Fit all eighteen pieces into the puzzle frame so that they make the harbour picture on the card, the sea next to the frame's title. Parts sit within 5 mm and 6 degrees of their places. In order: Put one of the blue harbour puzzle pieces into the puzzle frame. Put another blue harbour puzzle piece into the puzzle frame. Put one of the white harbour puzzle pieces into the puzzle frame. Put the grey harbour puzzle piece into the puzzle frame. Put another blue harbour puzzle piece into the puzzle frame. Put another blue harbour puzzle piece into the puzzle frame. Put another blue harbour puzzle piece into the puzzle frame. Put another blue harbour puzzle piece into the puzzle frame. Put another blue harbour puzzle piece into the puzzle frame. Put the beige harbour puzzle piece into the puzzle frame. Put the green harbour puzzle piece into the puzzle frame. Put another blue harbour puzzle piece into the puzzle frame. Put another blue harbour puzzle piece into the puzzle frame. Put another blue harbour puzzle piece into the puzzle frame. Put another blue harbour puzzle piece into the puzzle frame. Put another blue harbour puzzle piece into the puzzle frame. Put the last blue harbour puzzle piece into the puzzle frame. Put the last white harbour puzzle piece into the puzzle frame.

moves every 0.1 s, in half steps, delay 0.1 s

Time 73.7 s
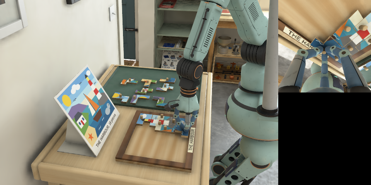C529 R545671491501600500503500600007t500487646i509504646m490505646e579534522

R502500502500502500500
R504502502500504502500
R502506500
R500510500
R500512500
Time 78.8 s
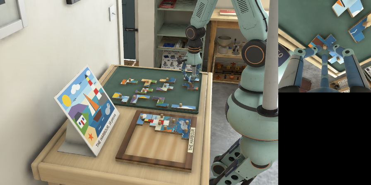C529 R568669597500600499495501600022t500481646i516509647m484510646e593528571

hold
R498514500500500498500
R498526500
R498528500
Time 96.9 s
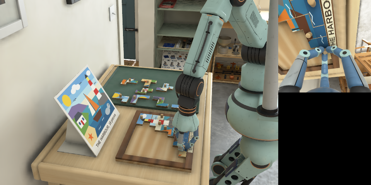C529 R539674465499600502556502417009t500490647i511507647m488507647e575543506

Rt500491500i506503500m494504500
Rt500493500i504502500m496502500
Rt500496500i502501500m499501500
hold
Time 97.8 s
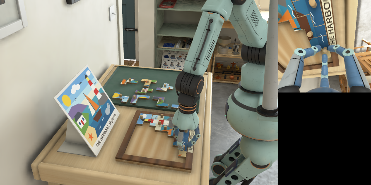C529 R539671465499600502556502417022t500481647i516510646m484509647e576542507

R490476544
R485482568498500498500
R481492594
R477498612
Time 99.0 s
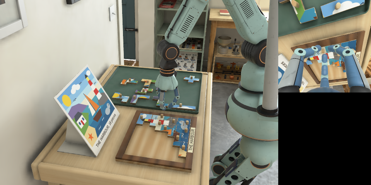C529 R527665526500600498554498416022t500481647i516510646m484509647e577532541

R473500622
R473500622
R473500624
R475500622504502500500
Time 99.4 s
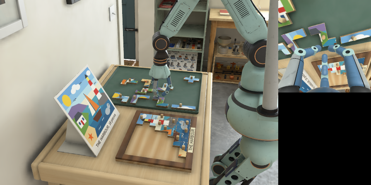C529 R522665553500600498554498416022t500481647i516510646m484509647e575533552

R475500620
R473500620
R473500622
R475500618
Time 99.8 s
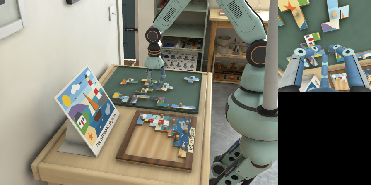C529 R516665580500600499554499416022t500481647i516510646m484509647e572537563

R479504600
R483510580
R487516552
R492518530
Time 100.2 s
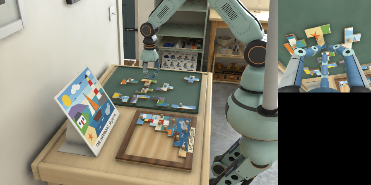C529 R512666602500600499554499416022t500481647i516510646m484509647e569544574

R496516514
R498512504
R500506500
R500502498
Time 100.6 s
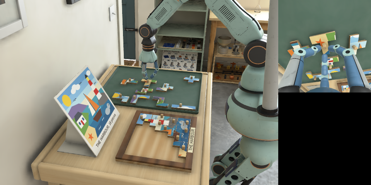C529 R511670606500600499554499416022t500481647i516510646m484509647e567547576

hold
hold
R500512500
R500524500500502500500
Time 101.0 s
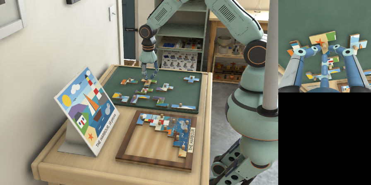C529 R511670606500600499554499416022t500481647i516510646m484509647e566547576

R498528500
R498524500
R500514500
hold
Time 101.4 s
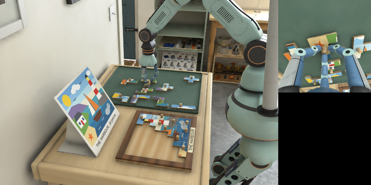C529 R511675606500600499553499415022t500481647i516510646m484509647e564550577

hold
Rt500506500i496497500m504497500
hold
Rt500506500i496497500m504497500
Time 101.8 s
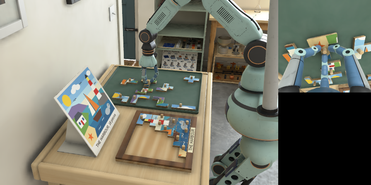C529 R511676606500600499553499415021t500482647i516510647m484509647e564550577

Rt500506500i496497500m505498500
Rt500506500i496498500m505498500
Rt500504500i496498500m505497500
Rt500503498i497498498m504498498
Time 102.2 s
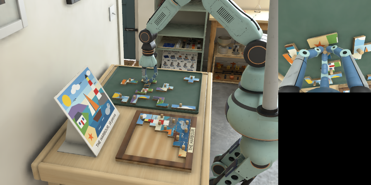C529 R511676606500600499553499415009t500489648i512507647m489507647e564550577

Rt500506496i492496495m508495495
Rt500509494i489493493m512493492
hold
Ri489494494
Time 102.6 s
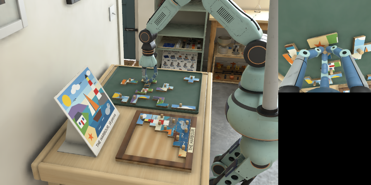C529 R511676606500600499553499415007t500490646i511506646m490506647e564550577

hold
hold
R500484500
R500468498
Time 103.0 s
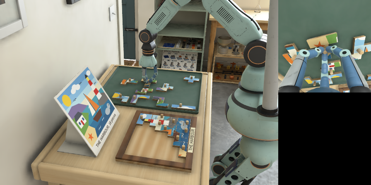C529 R511674606500600499553499415007t500490646i511506646m490506647e565549577

R502458488500506500500
R504456476500516500500
R507460454500528502500
R509470430500542502500
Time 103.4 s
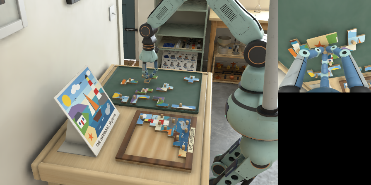C529 R512665600499600500542500409007t500490646i511506646m490506647e569543572

R513484402500558502500
R517496382498572500500
R517500374498578500500
R517500374498580500500
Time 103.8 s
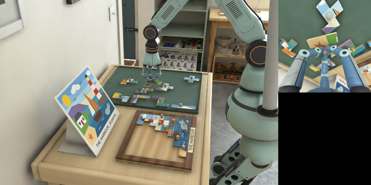C529 R514663580499600501501501400007t500490646i511506646m490506647e572537564

R519500372498580500500
R519500374496578500500
R517500374496578500500
R517500372498578500500
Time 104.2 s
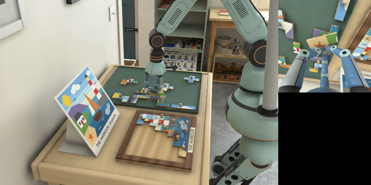C529 R518663552499600501445500417007t500490646i511506646m490506647e575534552

R517500372498578500500
R517500372496580500500
R517502372496580500500
R517502372496580500500
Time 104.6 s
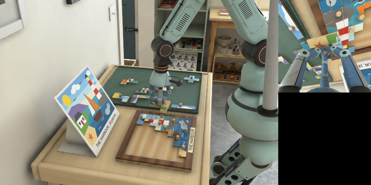C529 R522663524499600502407500462007t500490646i511506646m490506647e575533541

R517500374498578500500
R517500372498578500500
R517500372496580500500t500508496i488495493m511493493
R517500372496580500500
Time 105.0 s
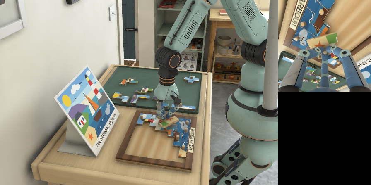C529 R526663497500600502402499520007t500490646i511506646m490506647e575535528

R517500374496578500500
R517502374496576500500
R515504392498566500500
R511506418498552498500
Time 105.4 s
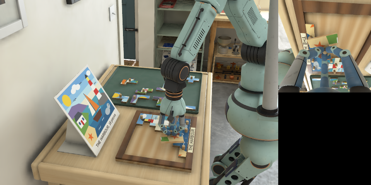C529 R529663470500600502428499570007t500490646i510506646m490506647e575540514

R507512446498536500500
R504516468498520500500
R502520484498510500500
R500524494
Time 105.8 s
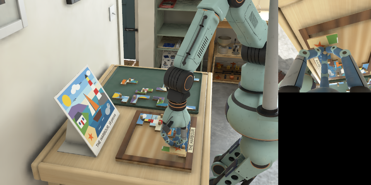C529 R531666459501600501447500585007t500490646i510506646m490506647e574544506

R500522500
R500516502
R500510500
hold
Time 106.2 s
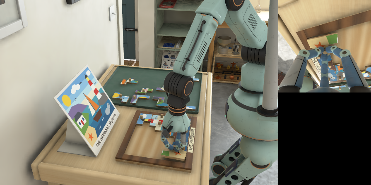C529 R531670459501600501448500585007t500490646i510506646m490506647e572546505

hold
hold
R498500500500496500500
R498502500500492500500
R500506500500494500500
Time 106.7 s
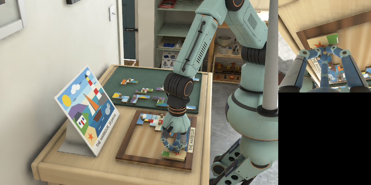C529 R530671459501600501446500584007t500490646i510506646m490506647e572547504

R500508500
R500510500
R500512500
R502510498
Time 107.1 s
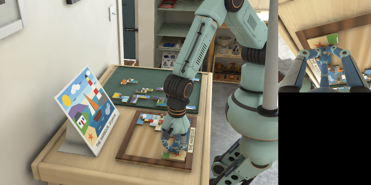C529 R530672459501600501444500583007t500490646i510506646m490506647e571548504

R504508496500498500500
hold
Rt500507497i490494494m512493492
hold
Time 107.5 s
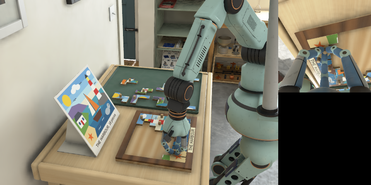C529 R531674458501600501444500583007t500490646i510506646m490506647e571549503

hold
Rt500504498i494497497m506497497
Rt500501500i500501500m500500501
Rt500498500i502501500m498501500
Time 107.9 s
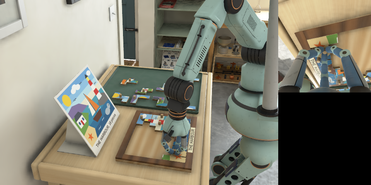C529 R531674458501600501444500583007t500489647i511506646m490506646e571549503

Rt500496500i503502500m497502500
Rt500492499i506503499m495503499
Ri505503500
Rt500496500i503502501m497502500
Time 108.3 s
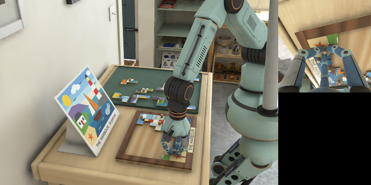C529 R531674458501600501444500583015t500485647i514508646m486508646e571549503

hold
hold
hold
R500486500
R500470502
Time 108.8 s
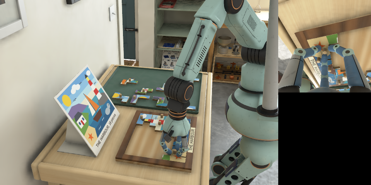C529 R531674458501600501444500583022t500481647i517510647m484509646e571549503

R498466512500502500500
R496468524500504500500
R490476542500508500500
R485484564498514500500
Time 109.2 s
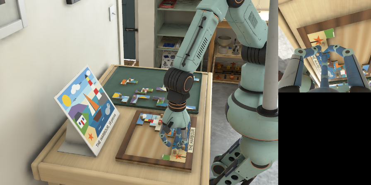C529 R530667462501600500445500584022t500481647i517510647m484509646e573544507

R479492588498518500500
R475496608500522500500
R473500616502524500500
R475500616502524500500
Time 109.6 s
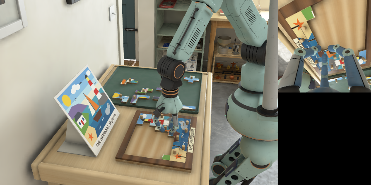C529 R525665486501600499460501592022t500481647i517510647m484509646e573538521

R475500614502522500500
R475500614502522500500
R473500616502524500500
R473500616502524500500
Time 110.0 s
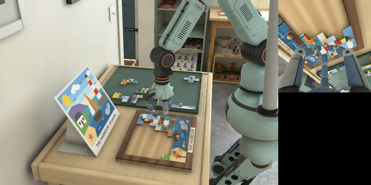C529 R520665508501600499475501597022t500481647i517510647m484509646e572536530

R475500616502524500500
R475500614502522500500
R473500614502522500500
R473500616502524502500
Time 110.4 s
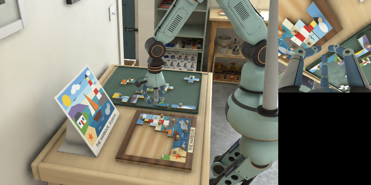C529 R514665536501600499495501600022t500481647i517510647m484509646e570536545

R473500616502524502500
R473500614502522500500
R475500616502524500500
R475500612502522500500
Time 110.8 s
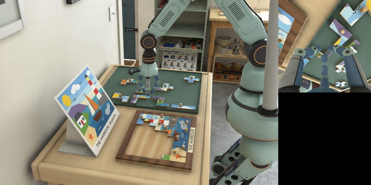C529 R509665559501600499510501599022t500481647i517510647m484509646e569538553

R479504596502520500500
R483510576502516500500
R489514548502510500500
R492518530
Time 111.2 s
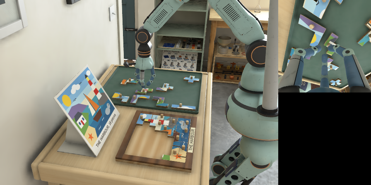C529 R505666578501600499524501597022t500481647i517510647m484509646e566542562

R496516514500502502500
R498512504
R500506500
R500502498
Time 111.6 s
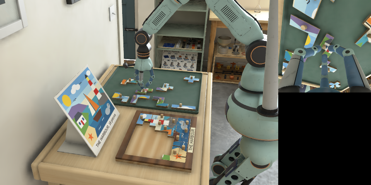C529 R504670581500600499525501597022t500481647i517510647m484509646e564545565

hold
hold
R500512500502500498500
R500526500
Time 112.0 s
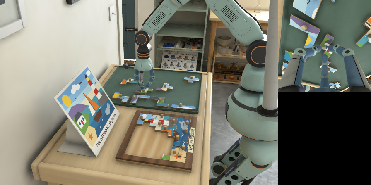C529 R505671580501600500525500597022t500481647i517510647m484509646e563545564

R500528500
R500524498
R502514498
hold
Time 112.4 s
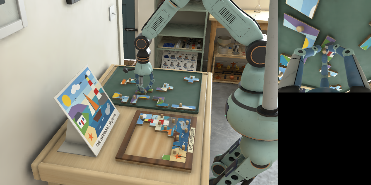C529 R505675580501600500525500597022t500481647i517510647m484509646e561548565

hold
Rt500505500i495497500m504498500
hold
Rt500505500i495497500m504498500
Rt500505500i495497499m504498500
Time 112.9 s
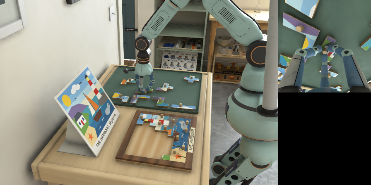C529 R505676580501600500525500597016t500484647i514508647m486508647e561548565

Rt500505500i495497499m504498500
Rt500505500i495497500m504498500
Rt500502499i497498499m503498499
Rt500505497i493496496m507496496
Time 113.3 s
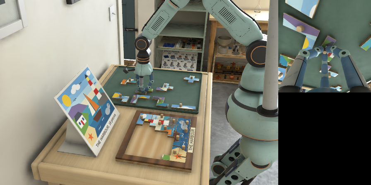C529 R505675580501600500525500597008t500488648i510506648m489507648e561548565

Rt500508495i489494492m511494493
Rt500509495i489494492m511494493
Ri489494493
hold
hold
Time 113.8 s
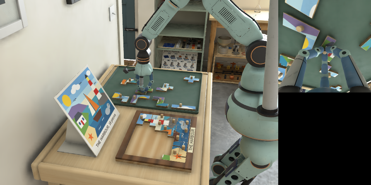C529 R505676580501600500525500597007t500489646i510505646m490506646e561548565

R500484500
R500468500
R500458490
R502456478
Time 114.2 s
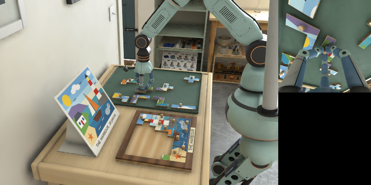C529 R505672580501600500525500597007t500489646i510505646m490506646e562546564

R503462456
R507470434502502500500
R509484408
R509494390
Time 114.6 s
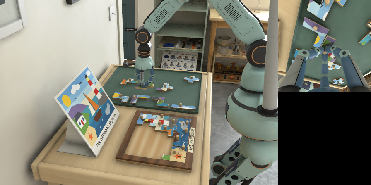C529 R505664571501600501526499597007t500489646i510505646m490506646e567541559

R509500382
R511500380
R511500382
R511500384
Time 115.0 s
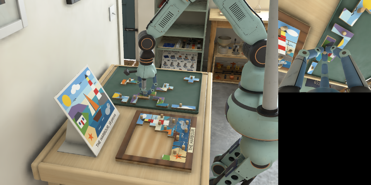C529 R507663546501600502526498596007t500489646i510505646m490506646e568538548

R511500380
R511500382
R511500384498498500500
R511500382
